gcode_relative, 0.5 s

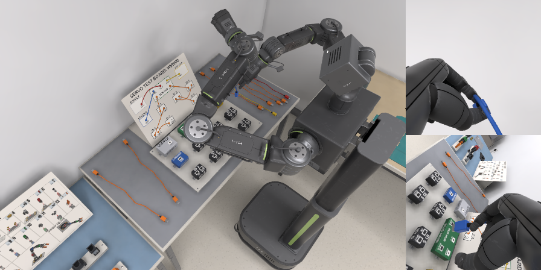R 445 -53 1109, 28 1 -96, 11 99 5, 22, tips 13 16 104, 13 63 105, 5 37 62, -9 34 55, -18 33 50. L 551 6 1423, 74 -42 -52, -58 0 -82, 2, tips 16 -28 105, 14 -47 106, 5 -38 53, -9 -36 47, -18 -35 43. Base. Camera -28 724 2067, 38 -40 -84, -74 -67 -2

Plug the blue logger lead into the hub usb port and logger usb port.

T1 G91 G1 X25.6 Y-14.2 Z-1.9 A4.9 B9.8 C-16.5 S21.4
T2 G91 G1 X0.0 Y0.0 Z0.0 A0.0 B0.0 C0.0 S0.0
T2 M100 (thumb) -1.0 0.0 0.0
